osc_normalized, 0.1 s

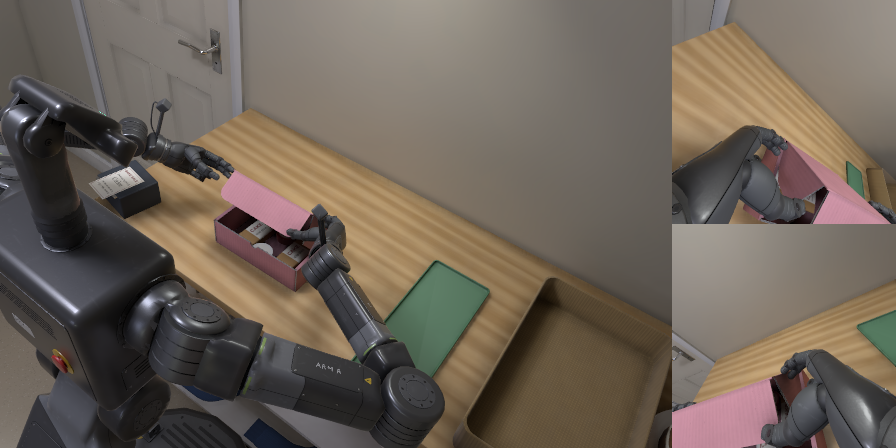R 454 -106 1036, 20 86 -47, 94 -30 -15, 74, tips 16 1 124, 24 91 125, 6 90 125, -10 40 66, -21 39 60. L 469 176 1025, 16 -95 -28, -81 -29 51, 72, tips 15 -3 125, 24 -90 126, 6 -90 126, -10 -40 66, -22 -39 59. Base. Camera -251 -589 1893, 62 36 -70, 58 -81 9

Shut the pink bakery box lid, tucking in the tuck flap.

[0.002, 0.022, 0.015, -0.141, -0.038, 0.058, -0.52, 0.000, 0.000, 0.000, 0.000, 0.000, 0.000, 0.000, 0.000, 0.000, 0.000, 0.000, 0.000, 0.000, 0.000, 0.000, 0.026, 0.002, 0.004, 0.043, -0.062, -0.094, -0.51, 0.000, 0.000, 0.000, 0.000, 0.000, 0.000, 0.000, 0.000, 0.000, 0.000, 0.000, 0.000, 0.000, 0.000, 0.000, 0.000, 0.000, 0.000]
